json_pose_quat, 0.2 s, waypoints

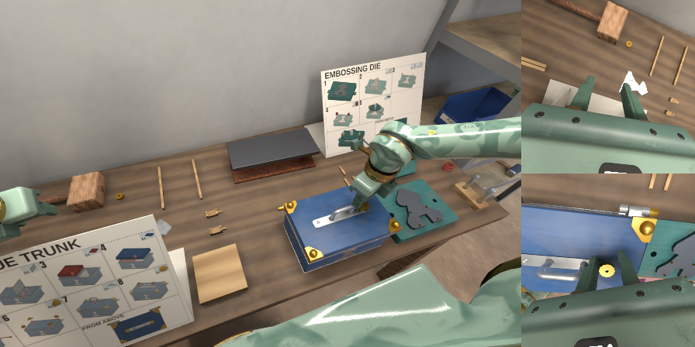R 334 -393 953, 0 0 -100, 30 -95 0, 32. L 475 312 1071, 49 5 -87, 10 -99 0, 44. Base. Camera 101 -26 1502, 58 -21 -78, -34 -94 0
{"right": {"position": [0.334, -0.393, 0.953], "rotation": [0.002, 0.988, 0.152, 0.000], "gripper": 0.032}, "left": {"position": [0.475, 0.312, 1.071], "rotation": [0.013, -0.966, -0.050, -0.252], "gripper": 0.044}, "base": [0.000, 0.000, 0.000]}

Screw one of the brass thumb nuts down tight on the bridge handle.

{"right": {"position": [0.333, -0.394, 0.953], "rotation": [0.003, 0.924, 0.383, 0.000]}, "left": {"position": [0.475, 0.312, 1.072]}}
